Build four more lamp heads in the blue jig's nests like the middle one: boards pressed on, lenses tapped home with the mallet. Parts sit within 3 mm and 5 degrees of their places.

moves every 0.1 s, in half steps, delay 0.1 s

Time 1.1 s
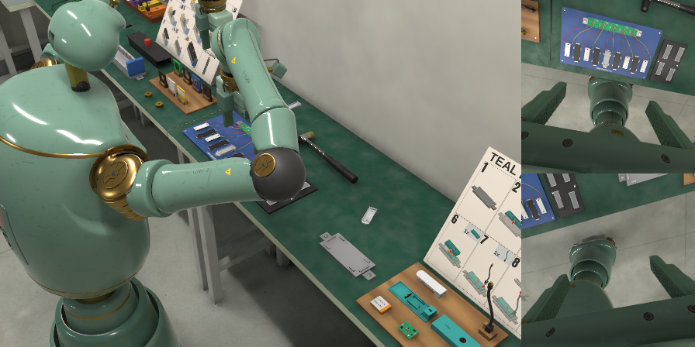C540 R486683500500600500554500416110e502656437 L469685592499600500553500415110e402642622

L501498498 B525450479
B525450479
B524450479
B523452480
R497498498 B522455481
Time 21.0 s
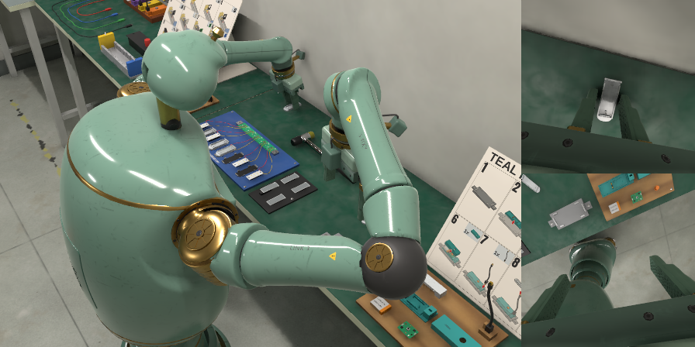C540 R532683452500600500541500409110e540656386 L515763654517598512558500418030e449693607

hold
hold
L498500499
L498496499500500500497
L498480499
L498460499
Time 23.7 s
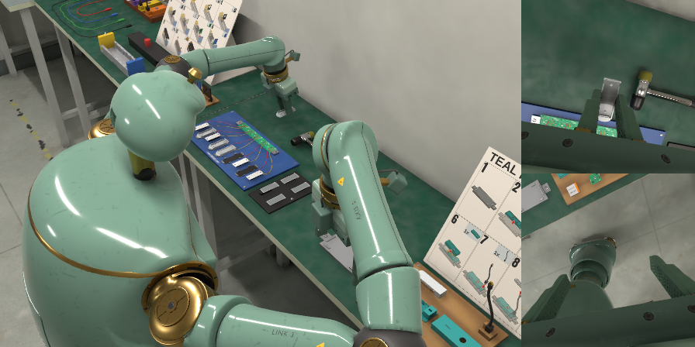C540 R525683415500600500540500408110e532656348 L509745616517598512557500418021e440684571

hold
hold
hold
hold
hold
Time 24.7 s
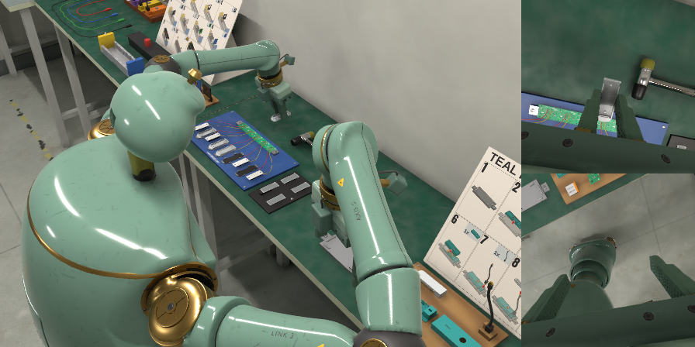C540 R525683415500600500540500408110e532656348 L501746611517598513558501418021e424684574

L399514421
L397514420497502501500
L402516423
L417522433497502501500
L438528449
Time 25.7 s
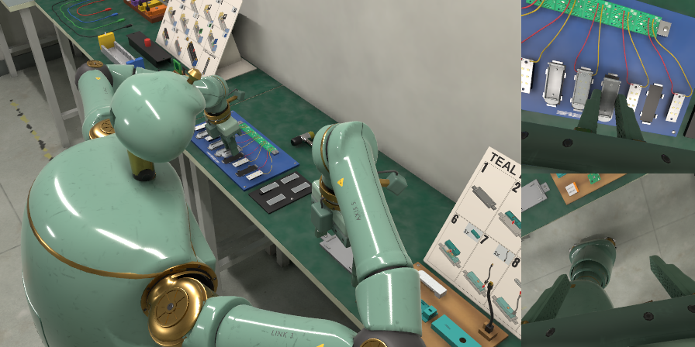C540 R525683416500600500540500408110e532656348 L470756586517598511556499417021e391684569

hold
L503504499
L506510499
L503514499
L500514500
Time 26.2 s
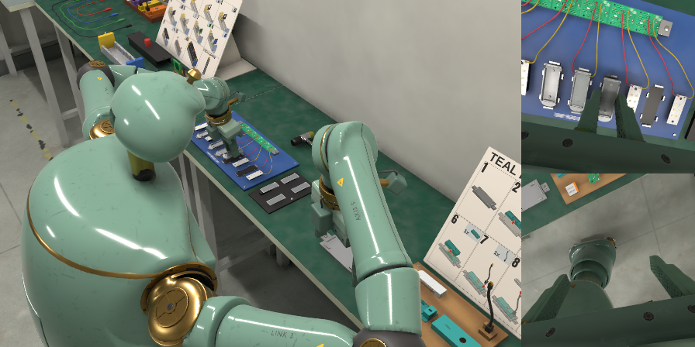C540 R525683415500600500540500408110e532656348 L471758586517598511556500417021e393684569

L500512500
L500508500
L500506500
L498504499
L498504499
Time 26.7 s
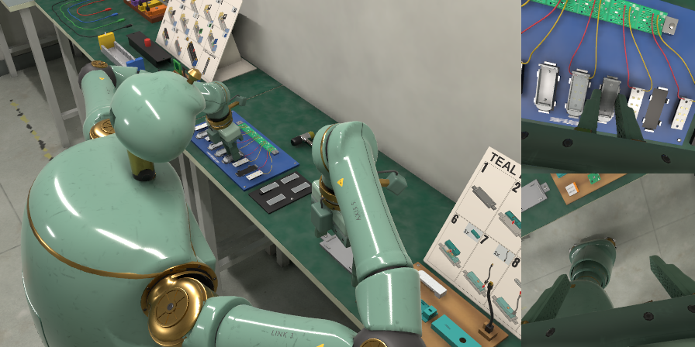C540 R525683415500600500540500408110e532656348 L471761586517598511556500417021e393684569

hold
hold
L500500500500500500510
L500500500500500500504
L500496500
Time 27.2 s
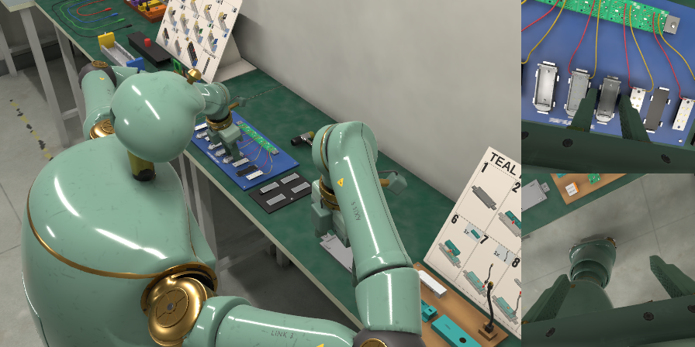C540 R525683415500600500540500408110e532656348 L471761586517598511556500417029e393684569

L500482500
L502466497
L516456487
L535454473499498502511
L563466453498494503500
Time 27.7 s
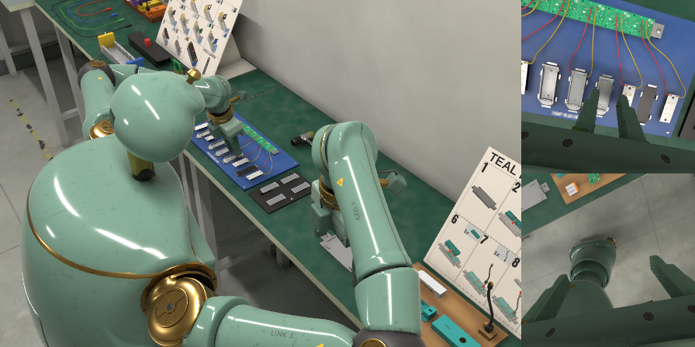C540 R525683415500600500540500408110e532656348 L474753583517598511556500417034e395684570

L585480437497490505500e590500524
L596492427496486507500e611498521
L603494424496482507500e625496514
L602500422494480506500e630496502
L604500420494482506500
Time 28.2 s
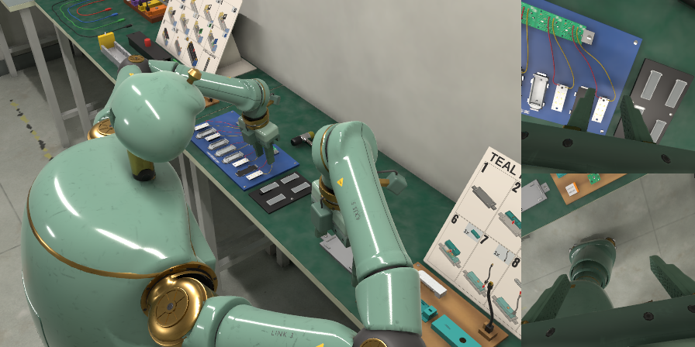C540 R525683415500600500540500408110e532656349 L499751565510599509567500426036e424683574

L604498420494482506500
L604498420494482506500
L604498420492482504500
L605498421493480503500
L604498423493480503500
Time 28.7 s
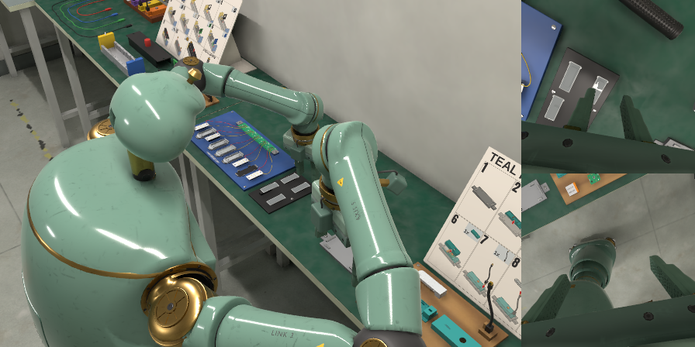C540 R525683415500600500540500408110e532656348 L527751545503600505579501438036e457683564

L604498420493482503500
L602498422493484503500
L597500425493486503500
L582506437496490499500
L564512454497494498500
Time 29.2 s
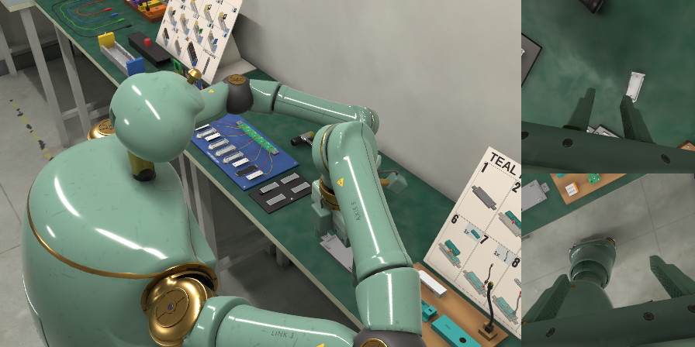C540 R525683415500600500540500408110e532656348 L550751527499600500586501449036e479684546

L537520477
L516524491
L504516501
hold
L499500502
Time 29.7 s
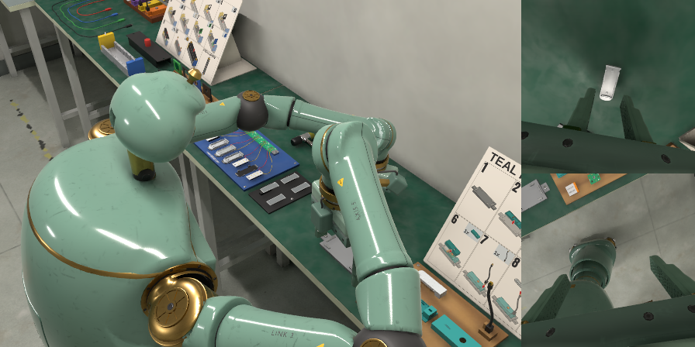C540 R525683415500600500540500408110e532656348 L557755522500600500587500451036e487688534

hold
L499502502
L501516506
L504532508
L503538507
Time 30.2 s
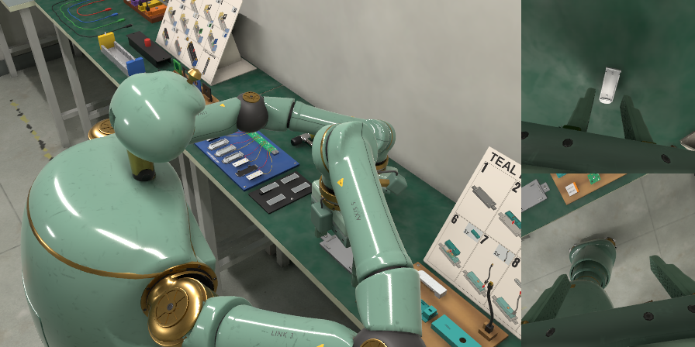C540 R525683415500600500540500408110e532656348 L558758523500600500587500451036e487690534

L501536503
L499520502
L500508500500500500482
hold
hold
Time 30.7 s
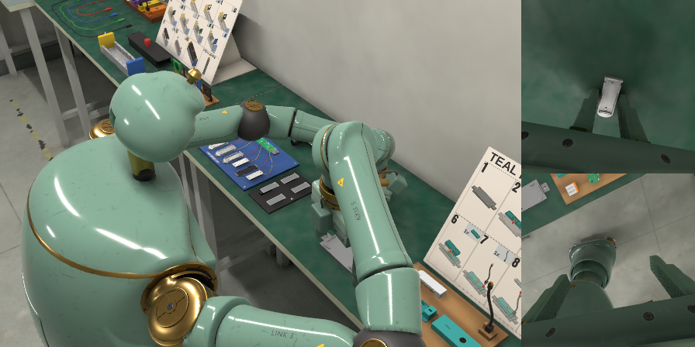C540 R525683415500600500540500408110e532656348 L558764523500600499587500451021e488693532

hold
L498494499
L498480499501500498497
L497464501
L484452509
L468446519499502502500e476460547
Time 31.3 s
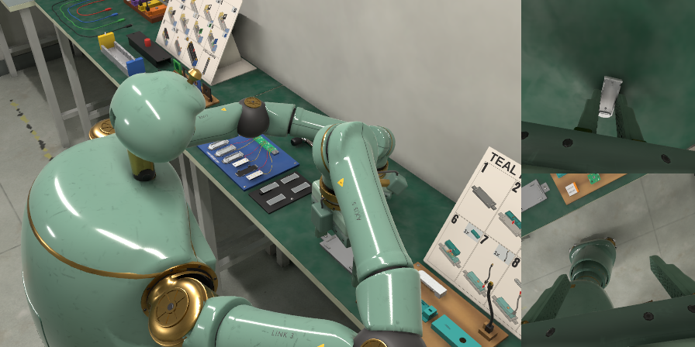C540 R525683415500600500540500408110e532656348 L558760523501600500587499451021e487691534

L440456537499508502500
L415468552499514502500
L396484563499518502500
L387494569501522503500
L381500570501522503500
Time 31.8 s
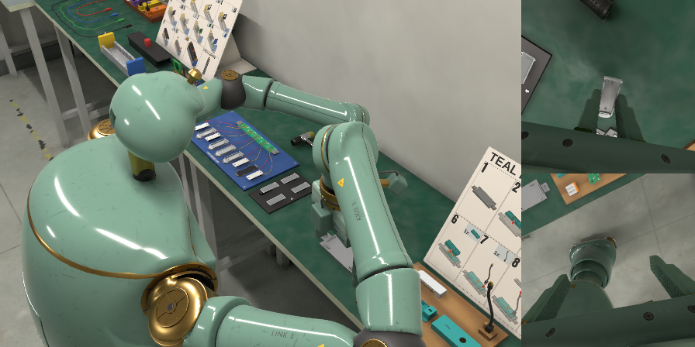C540 R525683415500600500540500408110e532656348 L539750535501600500581499442021e467683558

L381500570499522502500
L383500571499522502500
L383502571501524503500
L383502571501524503500
L383500571501522503500
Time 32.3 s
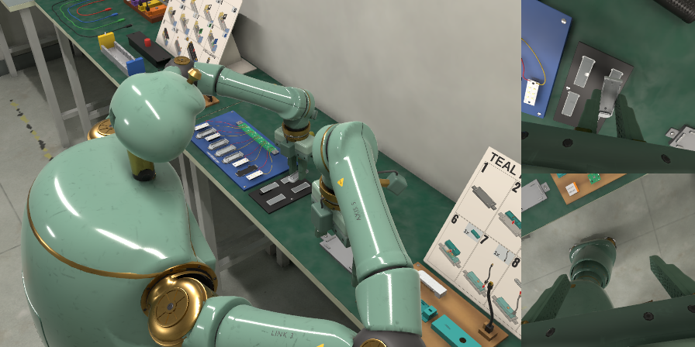C540 R525683415500600500540500408110e532656348 L508750553501600500567499426021e436684572

L385502568501520503500
L393506563502518501500
L412520552500512500500
L439532538499506502500
L467536521
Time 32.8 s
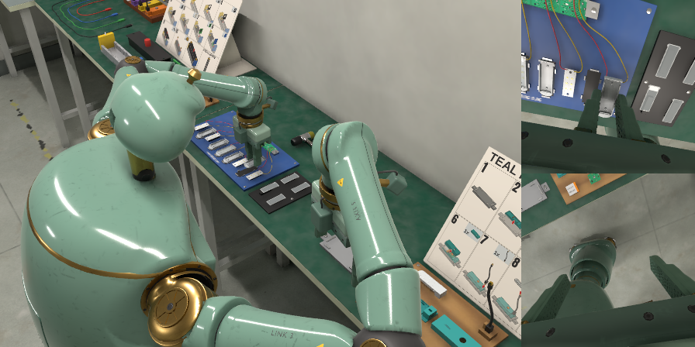C540 R525683415500600500540500408110e532656348 L483753569501600499556499417021e411685573

L487532508
L496520502
hold
hold
hold
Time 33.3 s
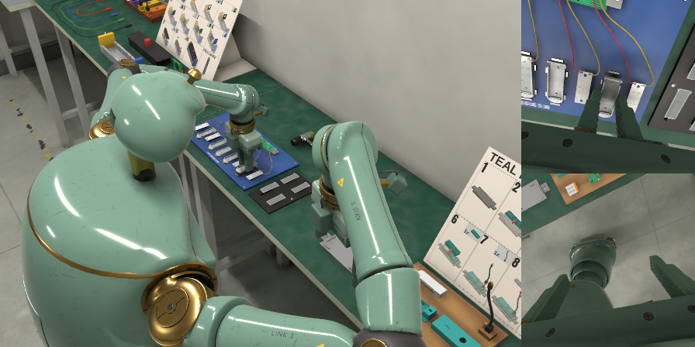C540 R525683415500600500540500408110e532656348 L480759571500600499556500417021e410686573

L500504500502500501500
L502508501
L502510501501500503500
L500508500
L498506499500500500500
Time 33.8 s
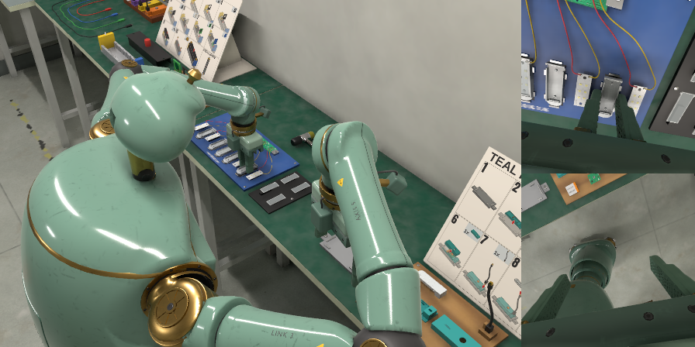C540 R525683415500600500540500408110e532656348 L480761571498600500556501417021e411687573

L498504499
L500504500
hold
hold
L498500499500500500510
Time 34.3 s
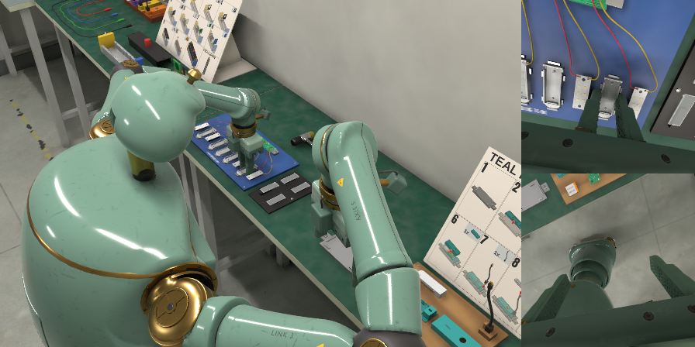C540 R525683415500600500540500408110e532656348 L480762571498600500556501417021e411687573

L498500499500500500504
hold
hold
L501496498
L502484497
L504472493499500502500
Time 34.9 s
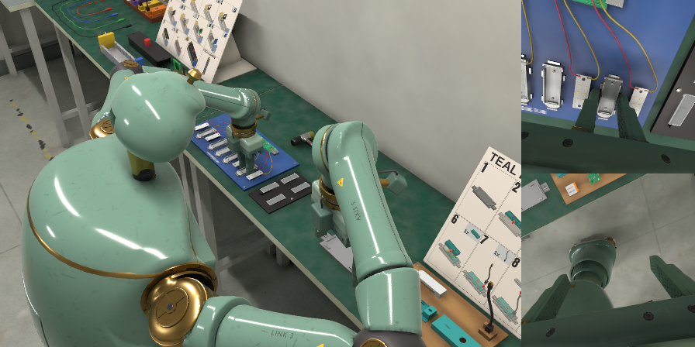C540 R525683415500600500540500408110e532656348 L480761571498600500556501417025e411687573

L518474481494500508500
L532482466488500514500e560490504
L530498469489500512500e557496502
L520508480494500508500
L507510490
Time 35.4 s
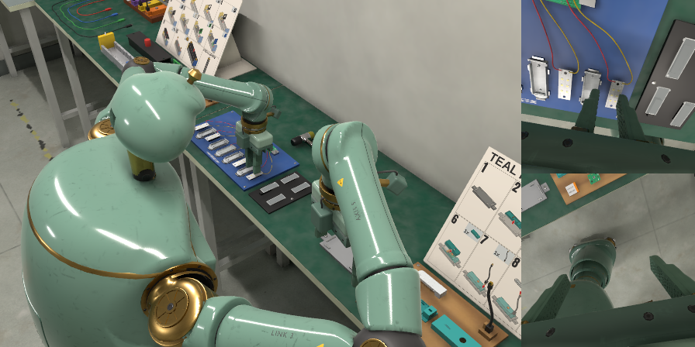C540 R525683415500600500540500408110e532656348 L486757565491599494556500417025e422686574

L502502497
hold
hold
L500502500
L499506502
L500508500
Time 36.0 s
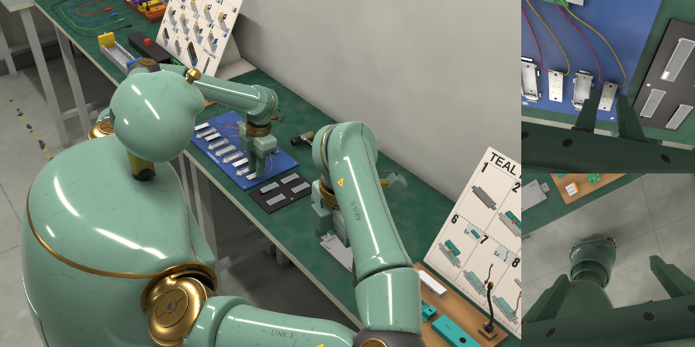C540 R525683415500600500540500408110e532656348 L487759564490599493556500417025e422686574

L500506500
hold
L500502500
hold
hold
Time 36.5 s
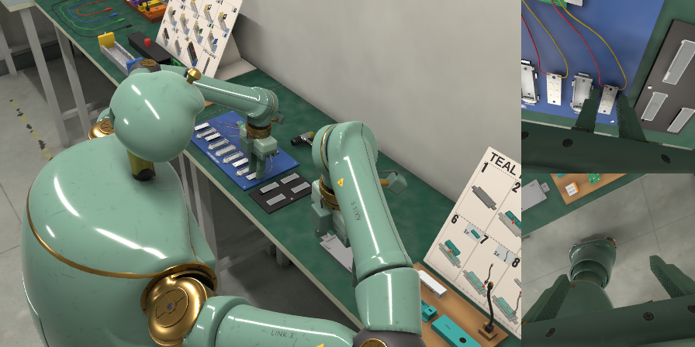C540 R525683415500600500540500408110e532656348 L487760564490599493556500417025e423687574

L498498499500500500489
hold
hold
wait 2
L499492502
L498486503
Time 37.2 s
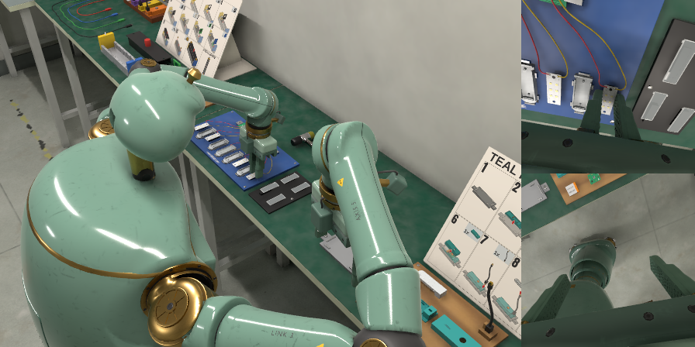C540 R525683415500600500540500408110e532656348 L487760565490599493556500417017e423686574

L493488510506500499500
L487492520513500499500
L480496527520500499500
L479498532522500500500
L482500527517500499500
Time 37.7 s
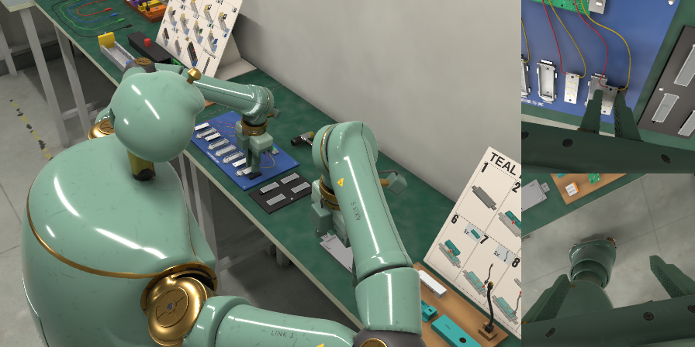C540 R525683415500600500540500408110e532656348 L483758570490599505556510417017e419686574

L489502517510498499500
hold
L499500502502500501500
hold
hold
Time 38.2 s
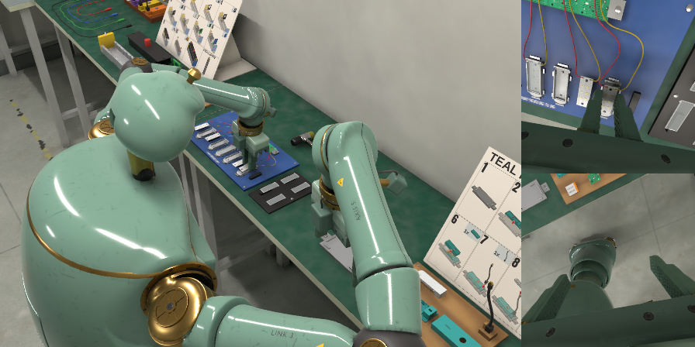C540 R525683415500600500540500408110e532656348 L482758572490599510556514418017e418686574

L500502500503500499500
L500506500504500501500
L498506499503500502500
L498504499
L499502497
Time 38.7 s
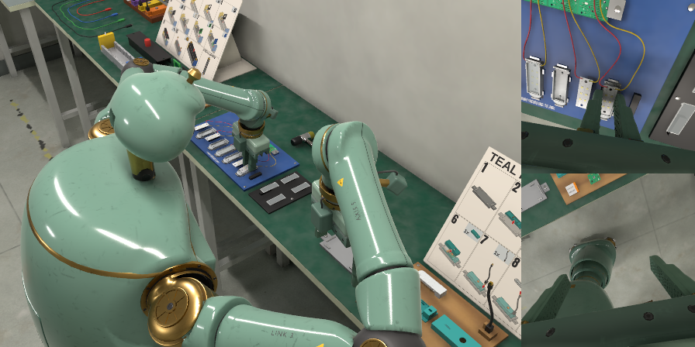C540 R525683415500600500540500408110e532656348 L482759572489599512556516419017e418686574

L501500496497502498500
L501500498492502494500
L500500500487502491500
L499500502485502490500
L497500501487500491500
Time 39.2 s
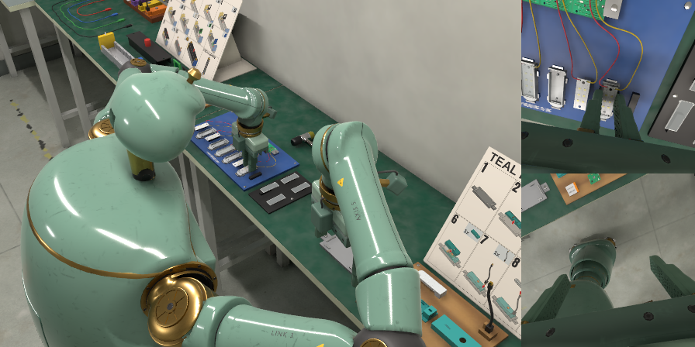C540 R525683415500600500540500408110e532656348 L482760572495600504555506417017e415686574

L498500499493500493500
L500500500498500496503
hold
hold
L497498501499500497500
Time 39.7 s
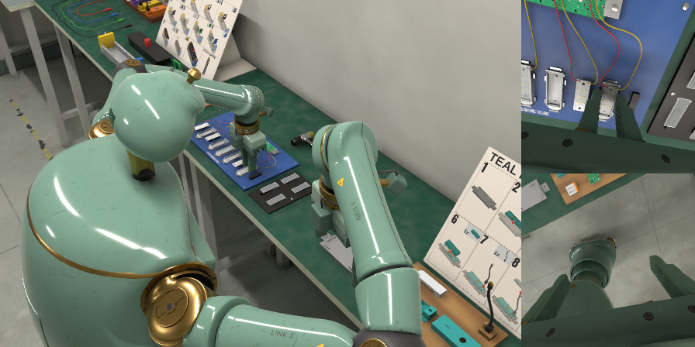C540 R525683415500600500540500408110e532656348 L482760572498600501555502417020e413686574

L497498501499500494500
L497496501
L497494501498500499506
L498490499
L501490498
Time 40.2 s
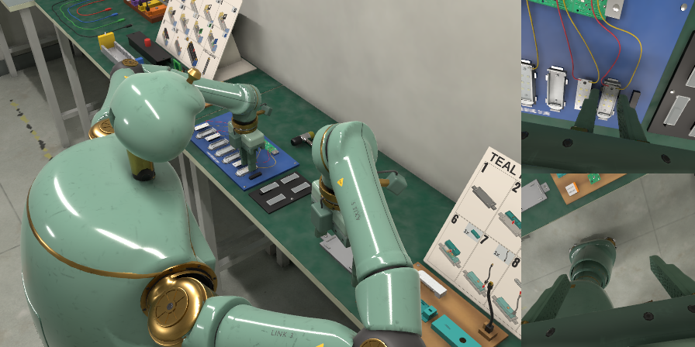C540 R525683415500600500540500408110e532656348 L482759572500600500555500417026e411686573

hold
hold
hold
L501502488500502500484
L502506479
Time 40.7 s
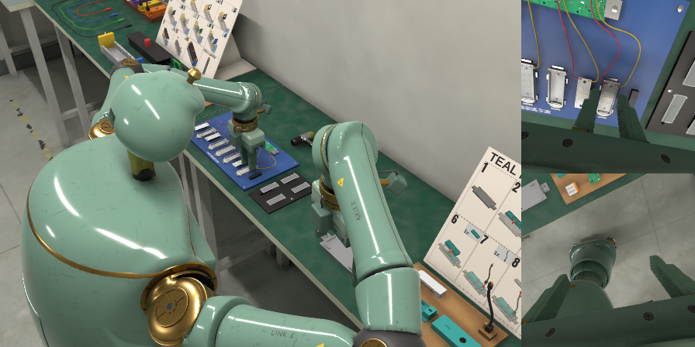C540 R525683415500600500540500408110e532656348 L482758571500600500555500417017e412686573

L501508484500502500500
L500510493
L498512499
L500512500
L500512500
